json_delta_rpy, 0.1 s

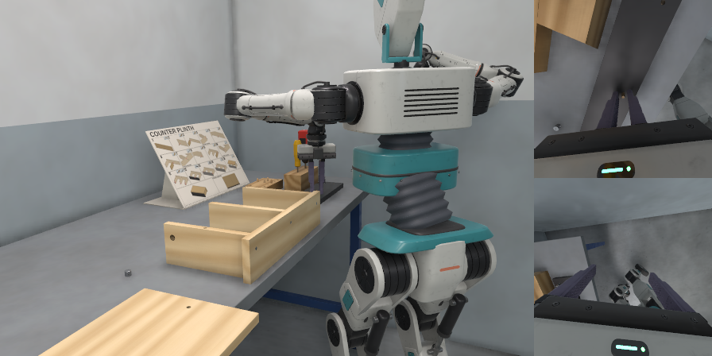R 360 -290 247, 0 0 -100, -87 -49 0, 124. L 366 128 36, 0 0 -100, -25 -97 0, 20. Base. Camera -1020 762 420, 93 -30 -21, -31 -95 -3

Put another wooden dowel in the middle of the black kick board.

{"left": {"position": {"x": -0.3, "y": -1.1, "z": 0.8}}}
